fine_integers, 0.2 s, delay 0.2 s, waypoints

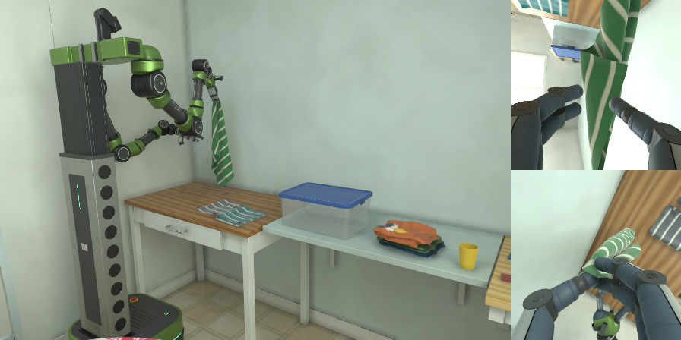R 662 -125 1382, 40 -5 -91, -83 -43 -34, 0, tips 0 -3 140, 12 7 145, -12 4 144. L 628 0 1149, 13 -95 -29, 99 14 0, 30, tips 0 24 145, 12 -23 147, -12 -23 146. Base. Camera -1059 -1561 1400, 81 55 -20, 56 -83 -2
66201,-12549,138174,-24555,15621,-5559,0,0,-278,14025,1151,685,14499,-1152,427,14360,62802,49,114870,13026,15057,-9668,3006,0,2403,14536,1151,-2280,14662,-1152,-2346,14646,0,0,0

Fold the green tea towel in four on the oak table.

66269,-12505,138201,-24550,15626,-5552,0,0,984,13308,1152,-858,13697,-1152,-839,13711,62849,128,114826,13076,15152,-9524,3039,0,2486,14544,1152,-2267,14668,-1152,-2333,14652,11,30,4
